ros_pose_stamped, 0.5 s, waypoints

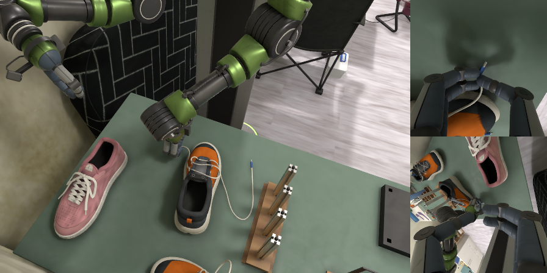R 425 -291 272, 11 49 -86, -49 -73 -48, 13, tips 0 -16 129, 12 14 131, -12 14 131. L 359 -82 18, 0 0 -100, -98 20 0, 0, tips 0 5 129, 12 -7 132, -12 -5 131. Base. Camera 810 71 790, -55 -8 -83, -22 98 4
right_pose: {position: {x: 0.4246, y: -0.2909, z: 0.2719}, orientation: {x: -0.929, y: 0.262, z: 0.014, w: 0.260}}
right_gripper: {position: 0.0129}
right_thumb: {thumb_x: 0.0000, thumb_y: -0.0157, thumb_z: 0.1291}
right_index: {index_x: 0.0115, index_y: 0.0143, index_z: 0.1305}
right_middle: {middle_x: -0.0115, middle_y: 0.0143, middle_z: 0.1305}
left_pose: {position: {x: 0.3592, y: -0.0815, z: 0.0182}, orientation: {x: 0.631, y: -0.776, z: 0.000, w: 0.001}}
left_gripper: {position: 0.0000}
left_thumb: {thumb_x: 0.0000, thumb_y: 0.0055, thumb_z: 0.1292}
left_index: {index_x: 0.0115, index_y: -0.0067, index_z: 0.1316}
left_middle: {middle_x: -0.0115, middle_y: -0.0046, middle_z: 0.1312}
base: {forward: 0.0000, left: 0.0000, turn_left: 0.000}

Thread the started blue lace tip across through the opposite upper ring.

right_pose: {position: {x: 0.4242, y: -0.2904, z: 0.2722}, orientation: {x: -0.930, y: 0.262, z: 0.014, w: 0.259}}
right_gripper: {position: 0.0131}
right_thumb: {thumb_x: 0.0000, thumb_y: -0.0161, thumb_z: 0.1294}
right_index: {index_x: 0.0115, index_y: 0.0145, index_z: 0.1307}
right_middle: {middle_x: -0.0115, middle_y: 0.0146, middle_z: 0.1308}
left_pose: {position: {x: 0.3794, y: -0.0641, z: 0.1312}, orientation: {x: 0.709, y: -0.685, z: 0.165, w: -0.032}}
left_thumb: {thumb_x: 0.0000, thumb_y: 0.0023, thumb_z: 0.1274}
left_index: {index_x: 0.0115, index_y: -0.0030, index_z: 0.1295}
left_middle: {middle_x: -0.0115, middle_y: -0.0017, middle_z: 0.1294}
base: {forward: -0.0001, left: 0.0002, turn_left: 0.000}
